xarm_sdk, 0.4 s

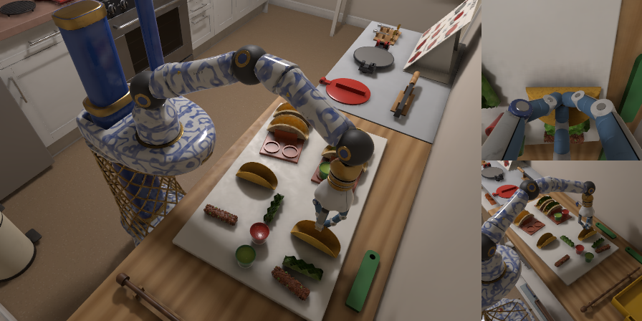R 664 -32 76, -1 -14 -99, 84 -53 7, 1, tips 0 -7 147, 7 4 146, -9 5 147. Base. Camera 715 -507 785, -36 56 -74, 84 55 1
arm.set_servo_cartesian([664.1, -32.4, 75.6, 176.1, 7.0, 57.2])
arm.set_gripper_position(4)
arm.move_thumb(0.0, -6.8, 146.6)
arm.move_index(6.7, 3.9, 146.3)
arm.move_middle(-8.9, 5.4, 146.7)
base.move(0.0, 0.0, 0.0)

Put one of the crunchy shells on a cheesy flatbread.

arm.set_servo_cartesian([641.5, 0.8, 144.3, 176.0, 6.9, 58.5])
arm.set_gripper_position(2)
arm.move_thumb(0.0, -1.4, 144.1)
arm.move_index(0.6, 0.8, 142.8)
arm.move_middle(-1.4, 0.7, 142.7)
base.move(-0.1, 0.1, 0.0)
